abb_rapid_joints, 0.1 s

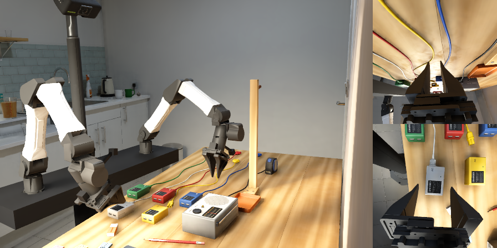R joints -5 18 120 43 61 86, 372 -204 66, 2 49 -87, 100 -2 1, 73. L joints 2 42 80 56 60 -84, 499 234 37, 1 -50 -86, 100 5 -1, 24. Camera 1178 -930 503, -57 80 -18, 82 57 -2
T_ROB_R: MoveAbsJ [-4.7,18.2,120.2,42.7,60.8,86.1], vmax, fine, tool0;
T_ROB_R: g_MoveTo 72.9;
T_ROB_L: MoveAbsJ [2.4,41.9,79.6,56.2,59.9,-83.8], vmax, fine, tool0;
T_ROB_L: g_MoveTo 24.0;

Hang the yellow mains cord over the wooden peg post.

T_ROB_L: MoveAbsJ [1.8,43.3,81.9,52.9,59.9,-84.1], vmax, fine, tool0;
T_ROB_L: g_MoveTo 24.5;
